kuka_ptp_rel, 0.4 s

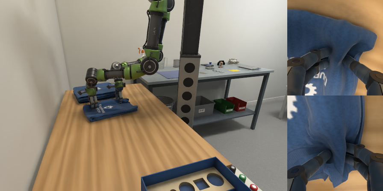R joints -41 5 79 -141 80 -87, 351 105 824, 1 -1 -100, 54 -84 1, 22, tips 0 -17 147, 12 23 147, -12 22 147. L joints 10 -1 86 36 -65 115, 496 236 825, 0 0 -100, 71 -71 0, 21, tips 0 22 146, 12 -16 147, -12 -17 147. Torso joints 748. Base. Camera -36 1163 1284, 18 -92 -35, -98 -19 0

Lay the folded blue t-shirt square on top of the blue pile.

R: PTP_REL {A1 -0.77, A2 0.12, A3 -0.08, A4 -0.03, A5 -0.46, A6 0.62}
R: GRIP(1.8)
R: SET_thumb({thumb_x 0.0, thumb_y 0.1, thumb_z -0.6})
R: SET_index({index_x 0.0, index_y 1.1, index_z -0.7})
R: SET_middle({middle_x 0.0, middle_y -2.9, middle_z 0.3})
L: PTP_REL {A1 0.65, A2 -0.45, A3 0.43, A4 0.20, A5 -0.36, A6 -0.59}
L: GRIP(3.1)
L: SET_thumb({thumb_x 0.0, thumb_y 3.5, thumb_z -0.7})
L: SET_index({index_x 0.0, index_y 4.9, index_z 0.0})
L: SET_middle({middle_x 0.0, middle_y 5.3, middle_z -0.6})
